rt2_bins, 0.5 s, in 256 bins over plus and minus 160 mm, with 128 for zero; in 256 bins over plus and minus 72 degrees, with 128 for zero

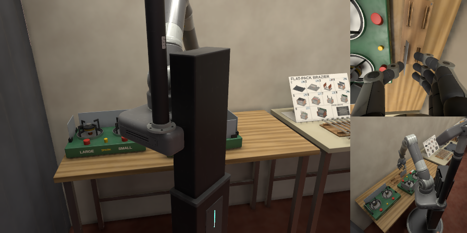R 329 -492 187, 9 -6 -99, 81 -57 11, 22, tips 0 -24 176, 30 21 178, 0 21 178, -30 21 178. Base. Camera -588 674 656, 63 -69 -36, -75 -66 -3

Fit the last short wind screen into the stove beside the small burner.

0 121 117 103 129 128 120 218 128 128 128 128 128 128 128 128 128 128 128 128 128 128 128
